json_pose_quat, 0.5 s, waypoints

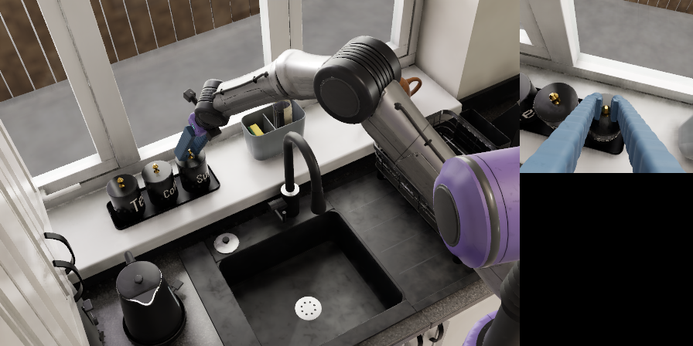R 997 378 157, 57 9 -82, 14 -99 -1, 16. Camera -237 663 1364, 63 -26 -73, -45 -89 -7
{"arm": {"position": [0.997, 0.378, 0.157], "rotation": [0.024, -0.951, -0.066, -0.301], "gripper": 0.016}}

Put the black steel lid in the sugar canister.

{"arm": {"position": [0.997, 0.377, 0.153], "gripper": 0.000}}
